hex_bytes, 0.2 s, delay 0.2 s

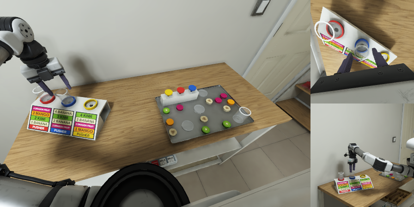R -402 348 383, -1 100 0, 81 0 59, 58. Base. Head -15 49. Camera 506, 0 75 66, 100 0 0

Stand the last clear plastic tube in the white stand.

6AD9A372E800800800797800800800800800
